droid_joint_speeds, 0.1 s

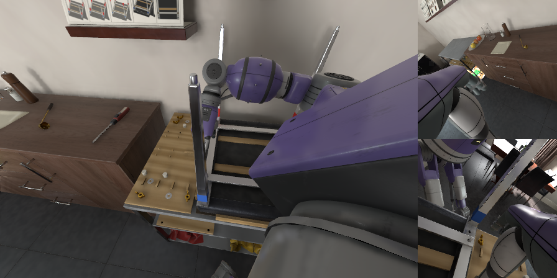R joints 63 79 -33 111 118 -89 -82, 356 -298 174, 0 0 -100, -34 94 0, 71, tips 15 -11 123, 15 105 124, 6 44 75, -10 40 66. L joints 28 125 36 77 118 -89 8, 435 408 580, 0 0 -100, -100 0 0, 96, tips 15 12 123, 21 -106 124, 4 -106 125, -13 -107 122. Torso joints 384. Base. Head -50 45. Camera 153 -62 523, 45 -54 -71, -77 -64 0

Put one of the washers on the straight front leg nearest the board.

[0.21, -0.70, -0.18, -0.28, -0.51, -0.04, 0.30, 0.44, -0.004, 0.045, -0.002, 0.000, -0.045, 0.007, 0.000, 0.000, 0.000, 0.000, 0.000, 0.000, 0.03, -0.01, 0.00, 0.02, 0.00, -0.01, 0.01, 0.00, 0.000, 0.000, 0.000, 0.000, 0.000, 0.000, 0.000, 0.000, 0.000, 0.000, 0.000, 0.000, 0.000, 0.000, 0.000, 0.00, 0.00, 0.00]
